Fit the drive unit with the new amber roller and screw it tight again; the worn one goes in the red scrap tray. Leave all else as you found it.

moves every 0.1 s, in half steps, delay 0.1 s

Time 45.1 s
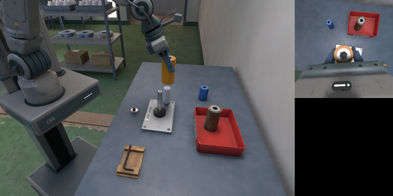C536 R517573401543590502506499400049e417478399

R471526478
R490510492
hold
hold
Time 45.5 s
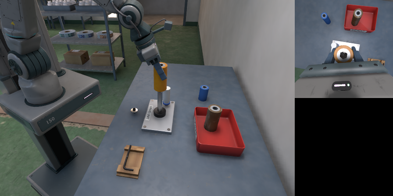C536 R512577396543590503507500400049e412476397

R500510500
R498520501503500501500
R498524501
R500518500
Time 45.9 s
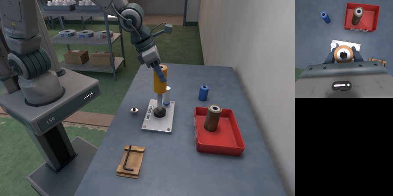C536 R512580397543590503507501400049e413477397

R498510501
R500504500
hold
hold
R500532500
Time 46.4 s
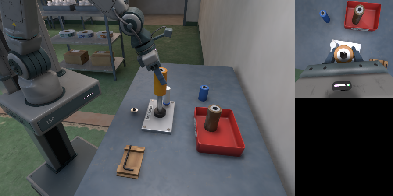C536 R512582397543590504507501400049e415477396

R500568500
R500594500
R498592501
R498578501
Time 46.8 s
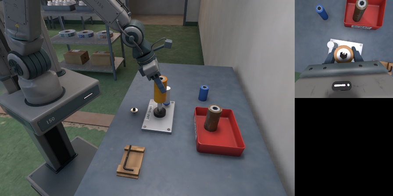C536 R512596397543590503507500400049e425482394

R498556501
R498526501
hold
hold
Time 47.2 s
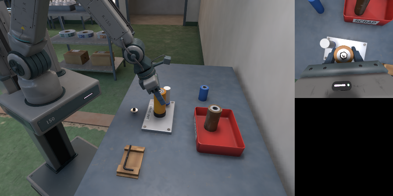C536 R512606397543590503507501400049e430485393

R500500500500500500514
hold
hold
hold
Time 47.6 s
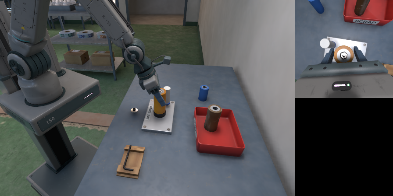C536 R512606397543590503507500400063e430485393

R497496499
R483468498
R468434498498498501500
R456402500493486504500
R455392506487470510500
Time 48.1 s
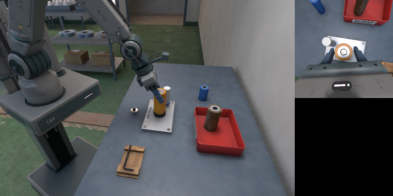C536 R509600396543590503507500400063e424481394

R450396510479448519500
R445418513473428525466
R438482518472412531500
R436550517473406532500
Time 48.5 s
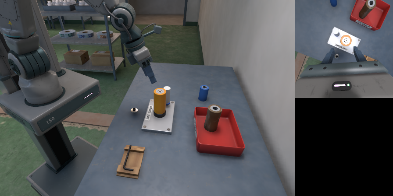C536 R499579398532595503540489409047e407475398

R442600515480412530500
R450614513487424526500
R456620512493436523500
R462618511495444519500
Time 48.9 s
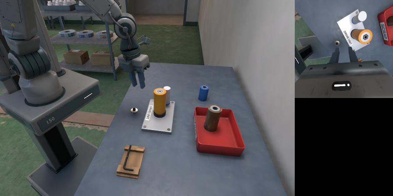C536 R487595401511599501586491450029e415478392

R473602509496460514500
R481576507498476508500
R490542503499490503500
hold
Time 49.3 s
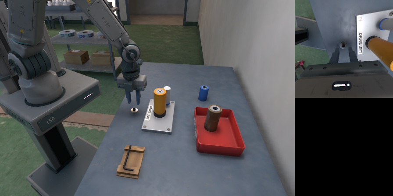C536 R481616403500600500598500478029e430486387

R499500498500500500500
hold
R502502499
R502514499
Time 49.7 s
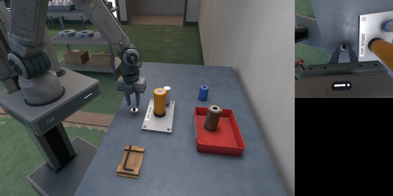C536 R481618403500600500598500480029e431487387

R502528499
R503530501
R500522500
R500512500
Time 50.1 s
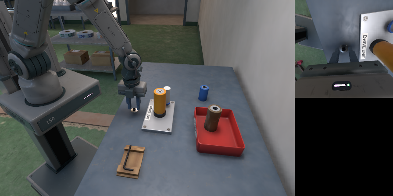C536 R481623403500600500598500480029e436490386

hold
hold
hold
R500498500500500500470
hold
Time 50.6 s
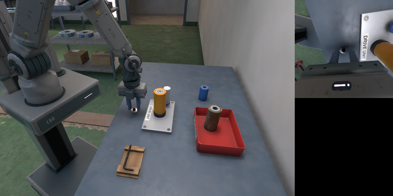C536 R481624403500600500598500480029e436490386

hold
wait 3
R500496500
R502488499500498500500
R506460499500492500500
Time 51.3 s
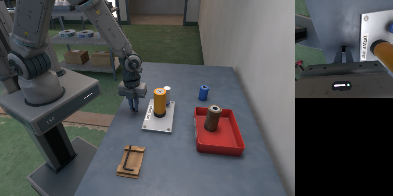C536 R481623403500600500598500480010e436490386

R514432496500482500500
R524408493500466500500
R533400492500452500500
R543400491500438500500
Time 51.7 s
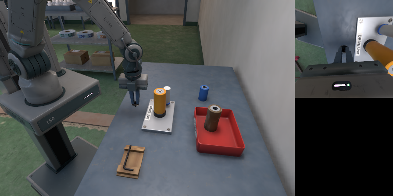C536 R484611402500600500600500493010e428486385

R551404489501426502500
R561410485501412502500e492510463
R569418483500402500500e509520456
R572440484500396500500
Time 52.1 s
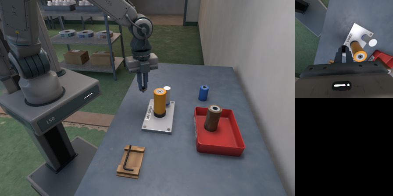C536 R494591400499600500591501542010e422484381

R570468485500398500500
R555506487500422500500
R534530491500450500500
R515528498500474500500
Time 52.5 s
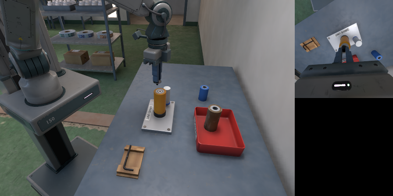C536 R507583397499600500546500589010e429492371

hold
hold
hold
hold
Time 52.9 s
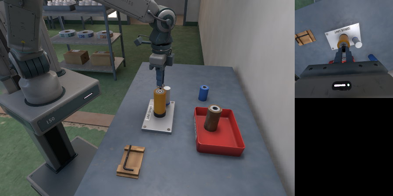C536 R509587396499600500535500594010e432495369

R499508498502502499500
R497516499
R497524499
R500526500
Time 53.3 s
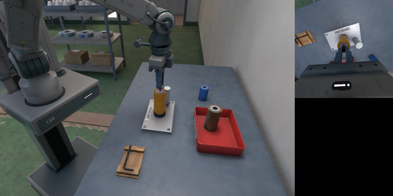C536 R509590396500600500536500593010e432495369

R500518500
hold
hold
hold
R500502500500546500500
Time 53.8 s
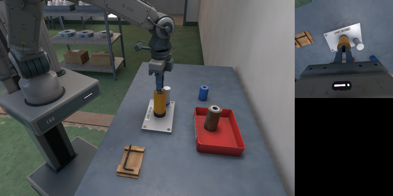C536 R509592396500600500536500593010e433496368

R500502500500592500500
R500502500500616500500
R500500500500618500500
R500500500500618500500
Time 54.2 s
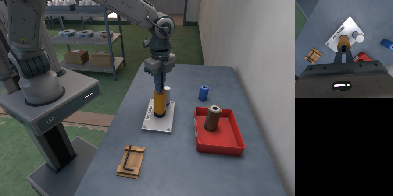C536 R509592396500600501583499556010e433493374

R499500498500618500500
R499500498500618500500
R499500498500620500500
R499500498501620502500
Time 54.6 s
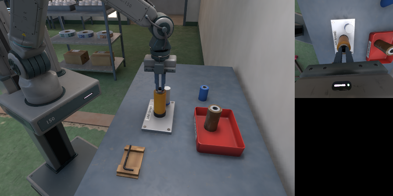C536 R509592396501600501597499477010e433490382

R499500498501618502500
R497500499499618503500
R497500499499618503500
R497500499501618502500
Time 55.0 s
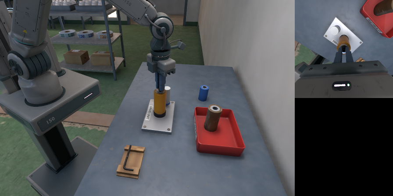C536 R509592396500600500548500412010e433488389

R497500499500618500500
R497500499500618500500
R497500499501618502500
R497500499501618502500
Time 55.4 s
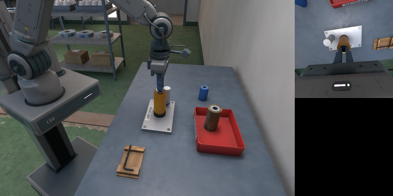C536 R509592396501600500468501405010e434487395

R497498499501618502500
R497498499500620500500
R497498499500620500500
R498498501500618500500
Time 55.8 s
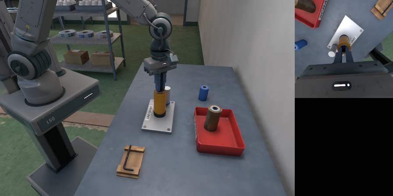C536 R509592396501600500404501471010e434486403

R498498501501618502500
R498498501501618502500
R498498501500610500500e501500518
R500494500500572500500
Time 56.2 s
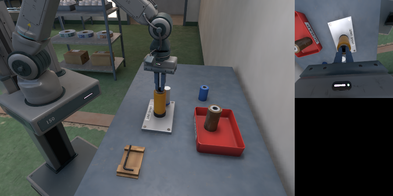C536 R509592396500600500409500541010e435486407

R500492500
hold
R500492500499500498500
hold
